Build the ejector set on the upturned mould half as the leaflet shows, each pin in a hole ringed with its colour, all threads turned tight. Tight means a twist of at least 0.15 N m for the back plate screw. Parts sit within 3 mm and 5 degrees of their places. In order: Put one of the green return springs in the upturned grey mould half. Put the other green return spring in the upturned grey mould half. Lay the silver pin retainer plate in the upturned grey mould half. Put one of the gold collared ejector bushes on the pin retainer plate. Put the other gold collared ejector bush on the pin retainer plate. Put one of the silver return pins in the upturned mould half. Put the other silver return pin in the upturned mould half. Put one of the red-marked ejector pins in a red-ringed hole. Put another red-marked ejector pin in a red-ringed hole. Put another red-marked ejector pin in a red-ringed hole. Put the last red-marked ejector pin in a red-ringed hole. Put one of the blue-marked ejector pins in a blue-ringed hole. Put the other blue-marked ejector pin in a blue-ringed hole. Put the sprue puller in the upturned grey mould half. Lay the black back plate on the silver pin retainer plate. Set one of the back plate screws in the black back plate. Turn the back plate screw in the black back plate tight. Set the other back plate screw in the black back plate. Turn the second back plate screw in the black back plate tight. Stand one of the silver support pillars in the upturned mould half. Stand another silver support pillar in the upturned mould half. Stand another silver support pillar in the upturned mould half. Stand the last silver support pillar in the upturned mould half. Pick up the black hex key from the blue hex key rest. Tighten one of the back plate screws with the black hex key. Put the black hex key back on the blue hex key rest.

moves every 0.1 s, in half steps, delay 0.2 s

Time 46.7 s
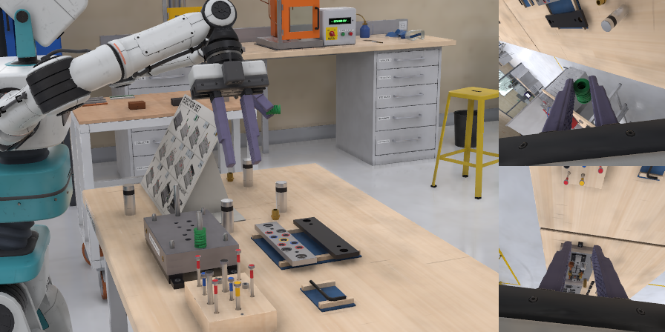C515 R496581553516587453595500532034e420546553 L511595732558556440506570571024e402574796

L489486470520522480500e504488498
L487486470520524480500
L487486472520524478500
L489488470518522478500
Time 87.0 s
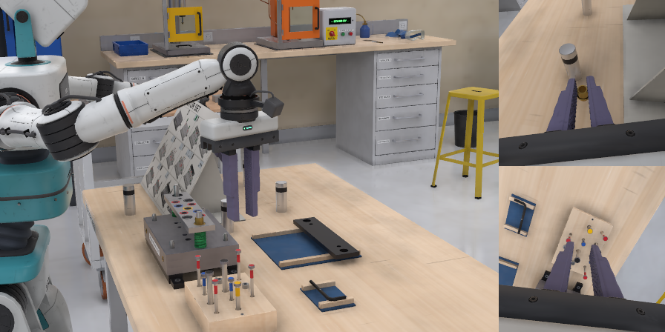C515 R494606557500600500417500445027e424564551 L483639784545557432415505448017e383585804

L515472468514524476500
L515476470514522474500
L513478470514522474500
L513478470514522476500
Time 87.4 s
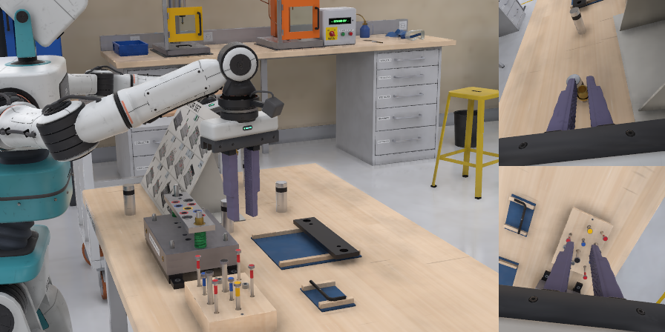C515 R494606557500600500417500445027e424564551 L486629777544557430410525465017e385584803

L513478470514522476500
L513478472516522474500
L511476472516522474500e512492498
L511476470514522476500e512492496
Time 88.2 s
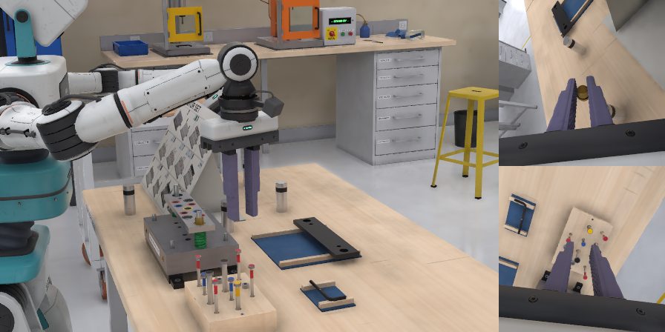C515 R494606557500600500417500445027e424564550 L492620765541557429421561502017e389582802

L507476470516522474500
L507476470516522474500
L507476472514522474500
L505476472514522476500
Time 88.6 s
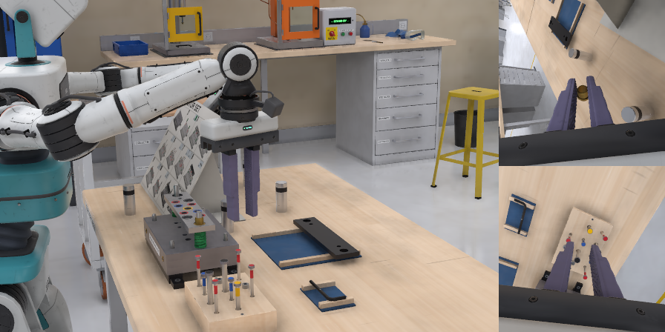C515 R494606557500600500417500445027e424564551 L494615758540557428437574523017e392582801

L505476470514520476500
L505476472514520474500
L503476472514522474500
L503476472514522474500
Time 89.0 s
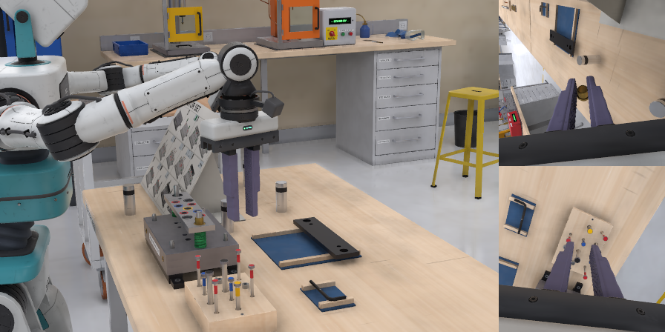C515 R494606557500600500417500445027e424564551 L495609752539557428457581541017e394581800

L503478470514522474500
L503476472514522474500
L503476472514520474500
L501476472514520474500
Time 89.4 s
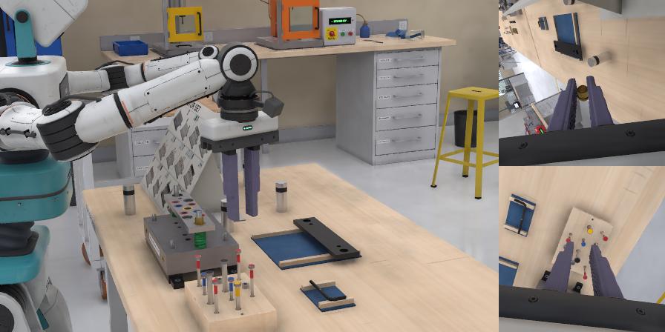C515 R494606557500600500417500445027e424564551 L496604746539557427483582555017e396581799

L499476472516522474500e510486496
L499476472516522474500
L499478472514522474500
L499478472514522474500
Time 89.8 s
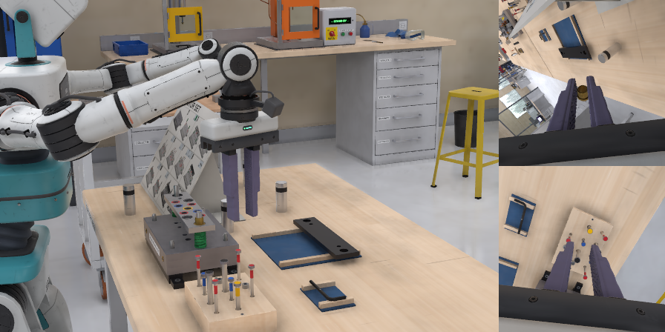C515 R494606557500600500417500445027e424564551 L496599739538557428509576565017e399579797

L499478472514520474500
L499476472514520474500
L498478474514522474500
L496478474514522474500
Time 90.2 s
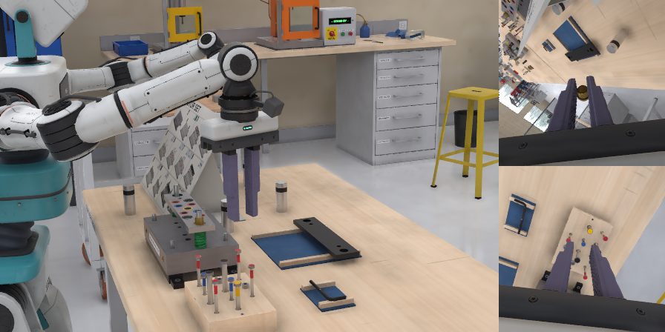C515 R494606557500600500417500445027e424564551 L496594733538558428535564569017e401578796

L497476472514522474500
L497476472514520474500
L495480472514520474500
L493480472514522474500
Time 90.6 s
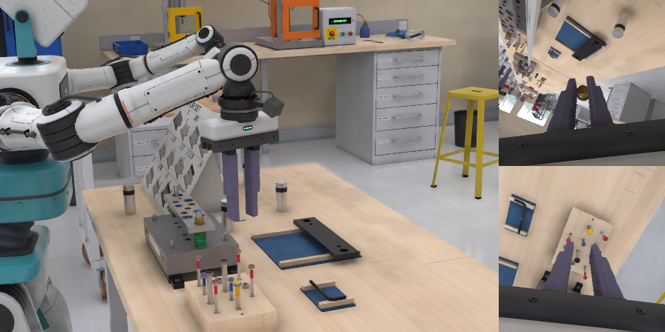C515 R494606557500600500417500445027e424564551 L496588726537558428560544567017e404577794

L494478474514522474500
L496478474514520474500e506488496
L494478474514520474500
L492480474514522474500
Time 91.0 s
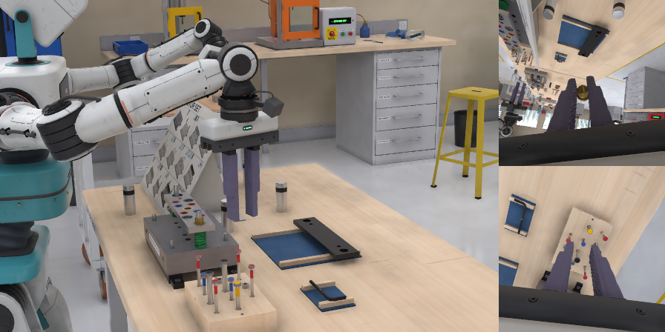C515 R494606557500600500417500445027e424564551 L495583720538558428577523559017e406575793

L494480474513522472500
L493480472513520472500
L492480474516520474500
L490478474516522474500
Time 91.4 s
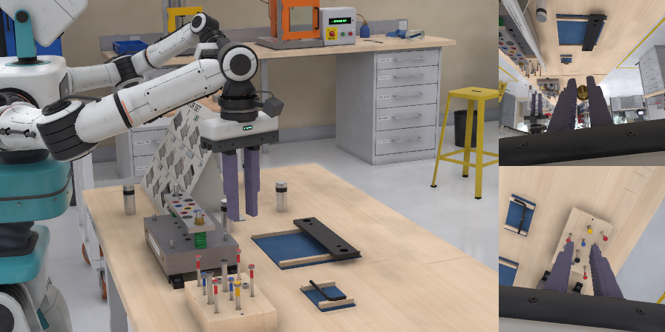C515 R494606557500600500417500445027e424564551 L493579715538558428588502548017e407574792

L490480474514522474500
L490482474514520474500
L490482474514520474500
L490482474514520474500
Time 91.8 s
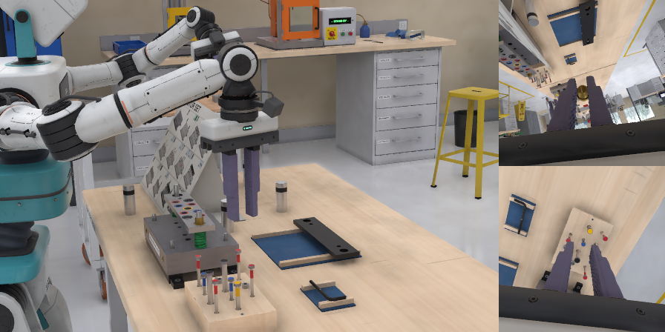C515 R494606557500600500417500445027e424564551 L491574708538559429592476530017e410572790

L490482476514522474500e506486494
L490482476514522474500
L488482476514520474500
L488482474516520474500
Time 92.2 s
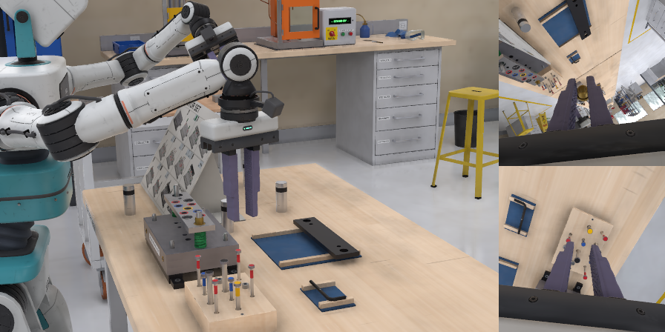C515 R494606557500600500417500445027e424565551 L489570703539559429588455511017e412570788

L488484474516520474500
L486484476514522474500
L486484476514522474500
L486484476514520474500
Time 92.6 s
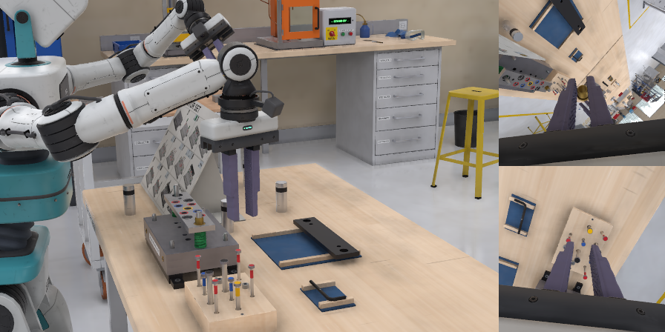C515 R494606557500600500417500445027e424565551 L486567697540559430578437491017e413569786

L486484476516520474500
L486486476516522474500
L486486476514522474500
L486486478512518476500
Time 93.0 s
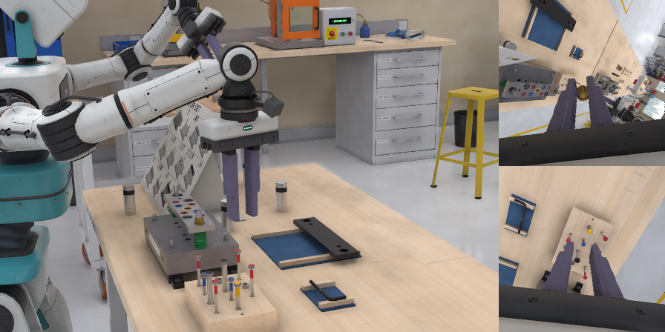C515 R494606557500600500417500445027e424565551 L483563692541559430563427474017e415567784

L490492488508510486500
hold
L500500500500502500500
hold
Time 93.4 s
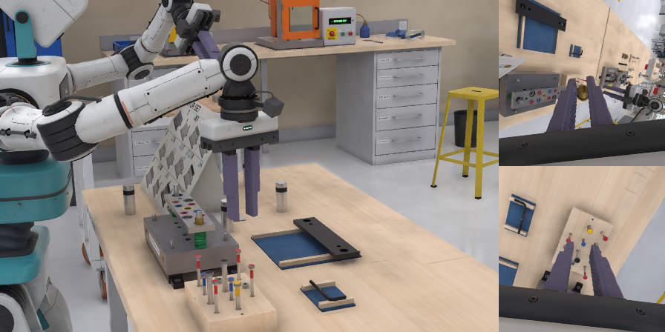C515 R494606557500600500417500445027e424565551 L480561688541559431546421460017e416566783

hold
L494494490506508488500
L486490480514518476500
L484488476516520474500e504486494
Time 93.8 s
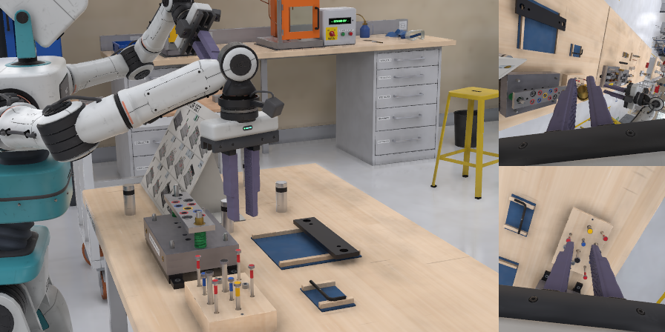C515 R494606557500600500417500445027e424565551 L480561688541559430544420458017e417566782

L484488478516520474500
L482488478516522474500
L482488478514522474500
L482488478514520474500
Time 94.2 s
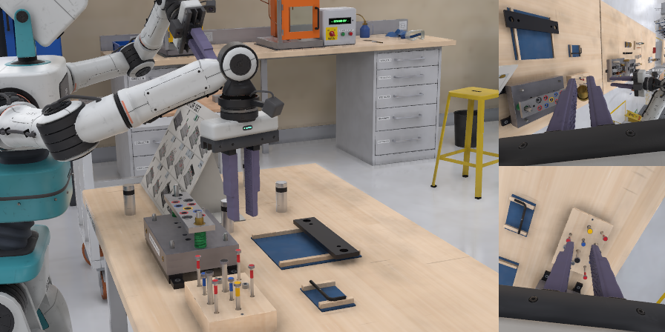C515 R494606557500600500417500445027e424564550 L477558683542559431523420445017e417564781

L482490478516520474500
L482490478516520474500
L482490478516522474500
L482492480516522474500
